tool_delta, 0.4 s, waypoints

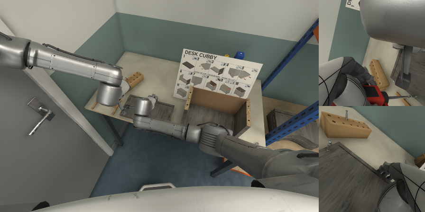R -66 768 480, -1 100 -3, 26 3 96, 104, tips 6 -37 116, 25 138 117, 7 136 118, -11 135 116. L -208 595 468, -48 83 28, -53 -2 -84, 36, tips 14 -24 134, 24 -76 136, 7 -75 135, -10 -73 131. Base. Head -5 56. Camera 1574, 0 83 56, 100 0 0

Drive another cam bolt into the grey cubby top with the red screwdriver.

R499500502499500499500t498507504i501498501m500498500r499498501 L502501504500501501485t513449476i498531488m499512496r500507498 B501500500
